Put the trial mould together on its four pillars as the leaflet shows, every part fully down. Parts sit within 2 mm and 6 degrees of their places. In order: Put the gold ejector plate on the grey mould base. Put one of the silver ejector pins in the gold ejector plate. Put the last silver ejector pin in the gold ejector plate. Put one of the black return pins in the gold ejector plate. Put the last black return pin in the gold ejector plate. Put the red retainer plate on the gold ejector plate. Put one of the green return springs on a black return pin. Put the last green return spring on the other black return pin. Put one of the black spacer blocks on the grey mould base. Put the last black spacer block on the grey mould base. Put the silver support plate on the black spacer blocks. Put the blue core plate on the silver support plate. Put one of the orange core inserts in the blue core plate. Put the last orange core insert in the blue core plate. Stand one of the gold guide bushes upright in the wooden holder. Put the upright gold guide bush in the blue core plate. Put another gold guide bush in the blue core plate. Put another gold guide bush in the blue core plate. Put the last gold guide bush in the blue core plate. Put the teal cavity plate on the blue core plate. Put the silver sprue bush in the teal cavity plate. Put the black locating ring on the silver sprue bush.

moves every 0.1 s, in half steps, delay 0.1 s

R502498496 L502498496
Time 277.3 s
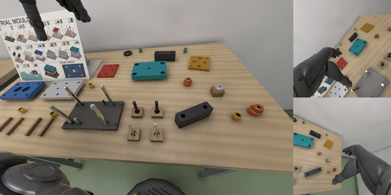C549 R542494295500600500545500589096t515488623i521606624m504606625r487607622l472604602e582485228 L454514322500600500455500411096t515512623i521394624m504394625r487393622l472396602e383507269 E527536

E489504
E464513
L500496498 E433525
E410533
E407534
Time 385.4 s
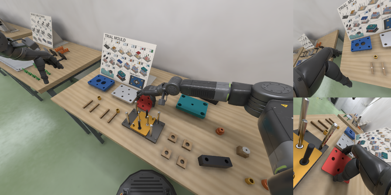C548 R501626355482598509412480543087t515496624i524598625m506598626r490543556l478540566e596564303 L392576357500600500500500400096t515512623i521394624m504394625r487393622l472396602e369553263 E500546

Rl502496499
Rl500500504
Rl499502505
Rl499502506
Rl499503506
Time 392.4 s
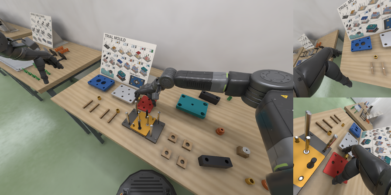C548 R500621350500600500410500543096t515488623i524605624m506606625r490540566l479539560e591556306 L392576357500600500500500400096t515512623i521394624m504394625r487393622l472396602e369553262 E500546

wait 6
R502506498502498502500
R502516496e498504500
R502526496
R500530498
R500528498
R502518498
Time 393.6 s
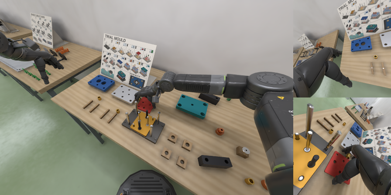C548 R500626350499600501409499542096t515488623i524605624m506606625r490540566l479539560e590558307 L392576357500600500500500400096t515512623i521394624m504394625r487393622l472396602e369553262 E500546

R502508498
hold
hold
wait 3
Rt500509501i500496501m500495500
Rt500514501i500490501m500490500
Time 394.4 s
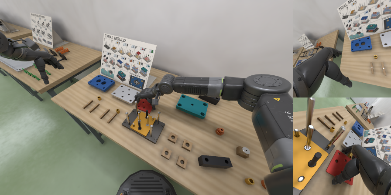C548 R500629350499600501409499542096t515488623i524605624m506606625r490540566l479539560e590559307 L392576357500600500500500400096t515512623i521394624m504394625r487393622l472396602e369553262 E500546

Rt500514501i500488500m500487500
Rt500503501i500496500m500493501
Rt500508502i500501501m500498501r500500499l500500499
Rt500515502i499498502m500496501r500500497l501500497
Rt500520502i499496502m500495500
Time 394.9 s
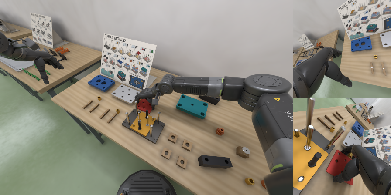C548 R500629350499600501409499542090t515494624i524600626m506599625r490540566l479539560e590559307 L392576357500600500500500400096t515512623i521394624m504394625r487393622l472396602e369553262 E500546

Rt500517501i499493502m500492500r500500497l501501497
Rt500515501r500500497l501500497
hold
Rr500500497l500500498
hold
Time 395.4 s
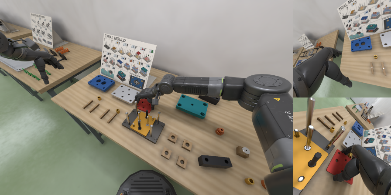C548 R500628350499600501409499542088t515497624i523601626m506600625r490540561l479539555e590559307 L392576357500600500500500400096t515512623i521394624m504394625r487393622l472396602e369553262 E500546

R512500497500502500500r500501497l500500498
R524500497
R538500494500504500500r500501498l500501498
R548500492500506500500
R554500492500506500500
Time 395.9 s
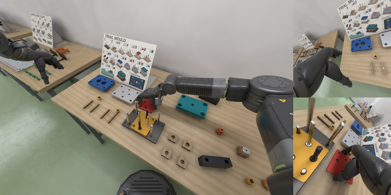C548 R505628350499600501410498544088t515497624i524601626m506600625r490541558l479540552e593560305 L393576357500600500500500400096t515512623i521394624m504394625r487393622l472396602e370553262 E500546

R556500493498506500500r500501499l500501499
R550500494498506500500e531492481
R538500496
R524498497500502498500i500493502r499501499l500501500
R512500497500502498500
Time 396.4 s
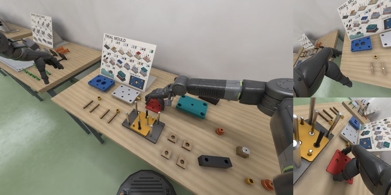C548 R515628350498600501412498548088t515498624i524601626m506601625r490542556l478541551e602558300 L392576357500600500500500400096t515512623i521394624m504394625r487393622l472396602e369553263 E500546

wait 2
Rt500513501
Rt500506501i500497501m500497500
Rt500499500i500501500m500501500
Rm500501500
Rt500499500i500501499m500502500
R502498498t500498500m500502500
Rt500497500m500504500
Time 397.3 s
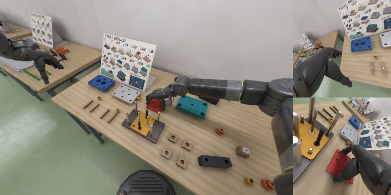C548 R516629349499600501413499549092t515495624i524602626m507603625r490543556l478542551e603558300 L392576357500600500500500400096t515512623i521394624m504394625r487393622l472396602e369553262 E500546

Rt500493499i500503499r500498504l501498503
Ri500505498r500499504l500499503
Ri500507498r500498507l501498505
hold
Ri500504499r500499505l500500502
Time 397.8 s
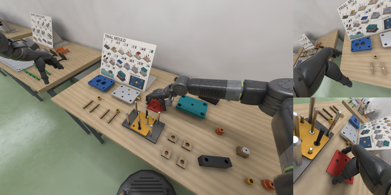C548 R516629349499600501413499549096t515488623i524604625m507606625r490541562l478540556e602558300 L392576357500600500500500400096t515512623i521394624m504394625r487393622l472396602e369553262 E500546

Rr500500502l500500502
Rr500500502
Rl501499503
Rl501500501
Rl501500501
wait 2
R506498506
R511498514
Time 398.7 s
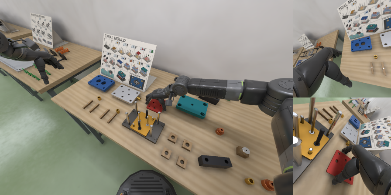C548 R516629349499600501413499549096t515488623i524606624m507606625r490540566l479539559e602558300 L392576357500600500500500400096t515512623i521394624m504394625r487393622l472396602e369553262 E500546

R513498517500498500500
R511500514
R506500510
hold
hold
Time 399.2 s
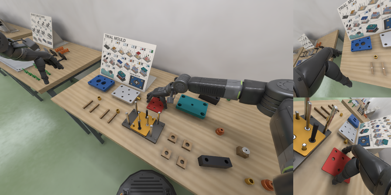C548 R518629353499600501412499548096t515488623i524606624m507607625r490540566l479539559e602559300 L392576357500600500500500400096t515512623i521394624m504394625r487393622l472396602e369553262 E500546

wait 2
Rt500505501i500491501m499494500
Rt500511501i500486501m500488500
Rt500511501i500486500m500487500
Rt500505501i500499500m500493501
Rt501507502i499498501m500501501
Rt501512503i499495502m500500501r500500497l500500498
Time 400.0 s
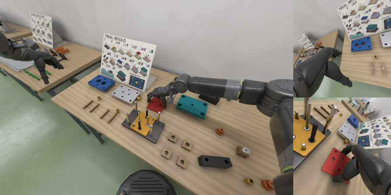C548 R518629353499600501412499548090t515493624i524597624m507598625r490540566l479539559e602559300 L392576357500600500500500400096t515512623i521394624m504394625r487393622l472396602e369553262 E500546

Rt501514503i499492502m500498501
Rm500496500r500500497l501500497
Ri500491501r500500497
Rl501501498
R502500498r500500497l500500498
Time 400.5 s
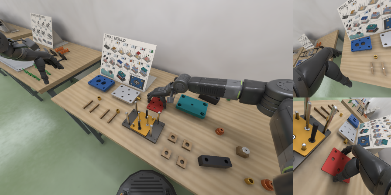C548 R518629353499600501412499548089t515494625i524598625m507598625r490540562l479539556e602559300 L392576357500600500500500400096t515512623i521394624m504394625r487393622l472396602e369553263 E500546

hold
Rr500501497l500500498
hold
R502502498r500501498l500501498
R502504498
R502506498r500501498l500501498
R502508498
hold
R502508498t500513502r500502499l500501500
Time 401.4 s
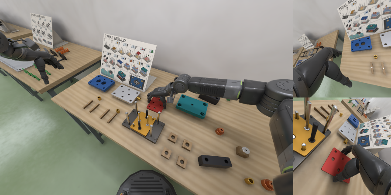C548 R518629353499600501412499548089t515494625i524597625m507598625r490542556l478541551e602559300 L392576357500600500500500400096t515512623i521394624m504394625r487393622l472396602e369553263 E500546

hold
hold
hold
Rt501520502i499490502m499494501
Rt501522502i499489502m499493501
hold
Ri499487501
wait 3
R504504498
R504498498
R504490498
R508476496500504500500
R514460495500508500500
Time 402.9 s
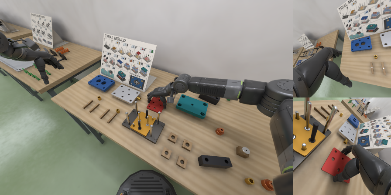C548 R518628353499600501412499548088t515495625i524597625m506598625r490543556l478542551e602559300 L392576357500600500500500400096t515512623i521394624m504394625r487393622l472396602e369553262 E500546

R524450491500512500500
R532448489500514500500e527466481
R537460486500518500500e533470474
R545478486500522500500e535480470
R549492486500526500500e536490466
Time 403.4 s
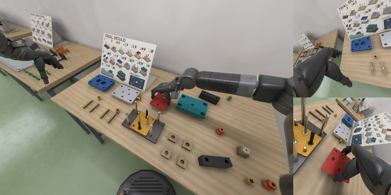C548 R523619352499600501417499555088t515495625i524597625m506598626r490543556l478542551e608552296 L392576357500600500500500400096t515512623i521394624m504394625r487393622l472396602e369553262 E500546

R551496486500526500500e535494466
R551498484500526500500e533496466
R553498484500526500500e532498464
R551498484500526500500e530500465
R551498484498526500500e527500467
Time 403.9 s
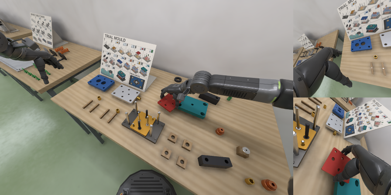C548 R536618349499600501432499573088t515495625i524597625m506598626r490543556l478542551e617551288 L392576357500600500500500400096t515512623i521394624m504394625r487393622l472396602e369553262 E500546

R551498484498526500500
R549498486500524500500
R545502486500522500500
R536506488500518500500
R522508493
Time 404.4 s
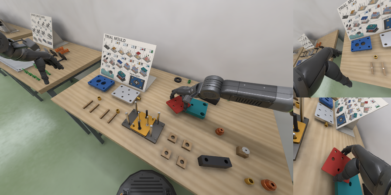C548 R548619346499600501449499586088t515495625i524597625m506598626r490543556l478542551e624552280 L392576357500600500500500400096t515512623i521394624m504394625r487393622l472396602e369553263 E500546

R510508496500504498500
hold
hold
R500500498500500500500
hold
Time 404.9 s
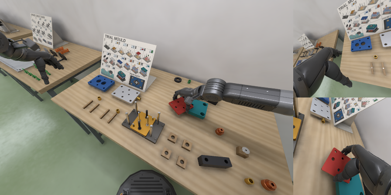C548 R551620345500600501453499588088t515495625i524597625m506598626r490543556l478542551e625553278 L392576357500600500500500400096t515512623i521394624m504394625r487393622l472396602e369553263 E500546

hold
Rt500510501i500494501m500496500
Rt501500500i501500500m500499500
R502500498t500499500i500501500m500501500
R502500498t500499500i500502500m500502500
Rt500499500i500502500m500503500
Rt500498500i500502500m500503500
Rt500498499i500502500m500503500
Rt500499500i500502500r500498504l501498502
Ri500502500r500499503l500499503
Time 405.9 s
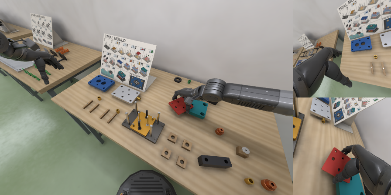C548 R551621345500600501453499588096t514490624i524602625m506602625r490543556l478542551e625553278 L392576357500600500500500400096t515512623i521394624m504394625r487393622l472396602e369553263 E500546

Rm500501500r500498507l501498506
Rr500500504
Rr500500504l500500503
Rr500500502l500500502
Rl500500502
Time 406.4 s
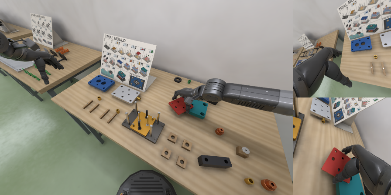C548 R551621345500600501453499588096t514490624i524604625m506604625r490541564l478540558e625553278 L392576357500600500500500400096t515512623i521394624m504394625r487393622l472396602e369553263 E500546

Rr500500502
Rr500499502
R502500498
R502502498
hold
hold
R500500498
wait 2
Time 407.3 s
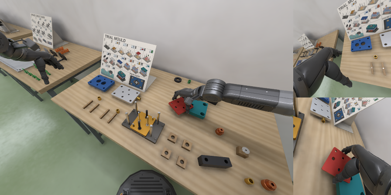C548 R551621345500600501453499588096t514490624i524604625m506604625r490540566l478539559e625554278 L392576357500600500500500400096t515512623i521394624m504394625r487393622l472396602e369553263 E500546

hold
Rt501504501i500496501m500498500
Rt501510501i500490501m500492500
Rt500513500i500487500m500488500
Rt500499500i500501500m500488500
Rt500509502i499499501m500499500r500500499
Rt501520503i499494502m500496500r500500497l501500498
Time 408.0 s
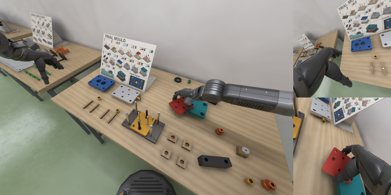C548 R551621345500600501453499588090t515493624i524598625m506597625r490540566l478539559e625554278 L392576357500600500500500400096t515512623i521394624m504394625r487393622l472396602e369553263 E500546

Rt501531503i499488502m500493500
Rt501526502m500489500r500500497l501500497
Ri499487501m500488500r500500497
Rl500500498
Rr500500497l500500498
hold
Rl501500504
Rl502500504
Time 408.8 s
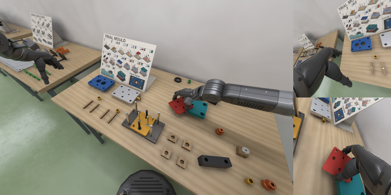C548 R551621345500600501453499588088t515496625i524599625m506599625r491540560l479540554e625554278 L392576357500600500500500400096t515512623i521394624m504394625r487393622l472396602e369553263 E500546

Rl500500504
Rl500500504
Rl501500504
Rl501500504
Rt500524501l501501504
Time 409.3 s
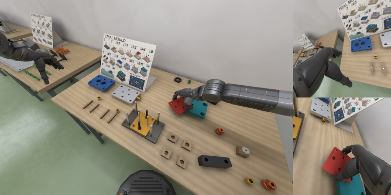C548 R551621345500600501453499588088t515496625i524599625m506599625r491540559l479539561e625554278 L392576357500600500500500400096t515512623i521394624m504394625r487393622l472396602e369553263 E500546

Rl501501504
Rl501501504
Rl501501504
hold
hold
Rl501498501
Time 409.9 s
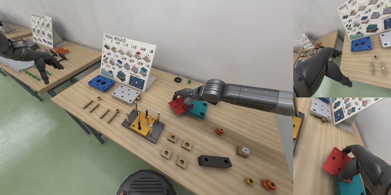C548 R551621345500600501453499588088t515496625i524599625m506599625r491540560l480540567e625554278 L392576357500600500500500400096t515512623i521394624m504394625r487393622l472396602e369553263 E500546

Rl499501504
Rl499501505
Rl499502505
Rl499502505
Rl499502505
Rl500503505
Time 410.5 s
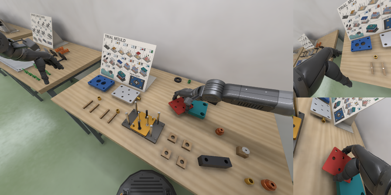C548 R551621345500600501453499588088t515496625i524599625m506599625r491540559l477542575e625554278 L392576357500600500500500400096t515512623i521394624m504394625r487393622l472396602e369553263 E500546

Rl500503504
Rl500503504
hold
hold
Rl502497500
Rl500504504
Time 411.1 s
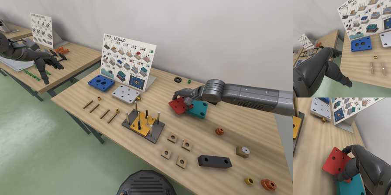C548 R551621345500600501453499588088t515496625i524599625m506599625r490540559l476545581e625554278 L392576357500600500500500400096t515512623i521394624m504394625r487393622l472396602e369553263 E500546

Rl500504504
Rl500504504
Rl500505504
Rl500505504
Rl500505504
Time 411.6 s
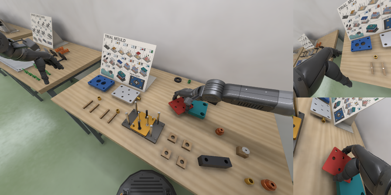C548 R551621345500600501453499588088t515496625i524599625m506599625r490540559l476549586e625554278 L392576357500600500500500400096t515512623i521394624m504394625r487393622l472396602e369553263 E500546

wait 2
Rl501497501
Rl500501502
Rl500502502
Rl500504503
hold
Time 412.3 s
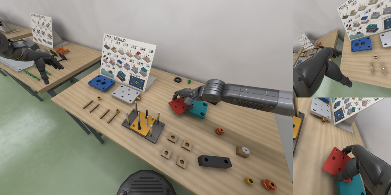C548 R551621345500600501453499588088t515496625i524599625m506599625r491540559l476554592e625554278 L392576357500600500500500400096t515512623i521394624m504394625r487393622l472396602e369553263 E500546

Rl501502502
Rl501501502
Rl500501502
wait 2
R502494498
R502490498
R502482498
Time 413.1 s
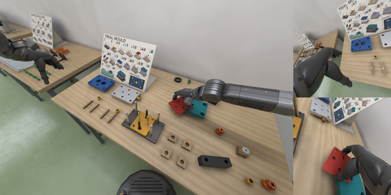C548 R551621345500600501453499588088t515496625i524599625m506599625r491540559l476557596e625554278 L392576357500600500500500400096t515512623i521394624m504394625r487393622l472396602e369553263 E500546

R500470498
R500452498
R496434496
R477426487500492500500e500466500
R451424476500484502500e492466510
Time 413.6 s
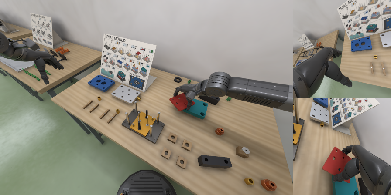C548 R550611345500600501453499588088t515496625i523599625m506599625r491540559l476557596e625551277 L392576357500600500500500400096t515512623i521394624m504394625r487393622l472396602e369553263 E500546

R422438462500476500500e483472525
R406450454500472500500e472476537
R398462451500470500500e464476546
R396464451500470502500e458476550
R396466449500468502500e452476550
